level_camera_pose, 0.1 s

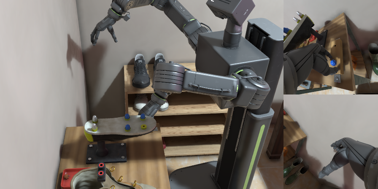R -164 655 1292, 0 100 0, -96 0 -28, 81, tips 13 -10 103, 18 89 104, 3 90 105, -11 90 102, -24 88 86. L 19 926 1051, 0 100 0, 83 0 56, 21, tips 12 -16 104, 13 -63 105, 5 -36 62, -8 -34 55, -18 -33 50. Base. Camera 963, 0 59 81, 100 0 0
R459664573500600500404500472081t500500500i500500500m500500500r500500500l500500500 L505731513500600500583500556021t500500500i500500500m500500500r500500500l500500500 B500500500

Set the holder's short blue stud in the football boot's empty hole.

L505732513500600500583500556019t501498500i500503500r500500499
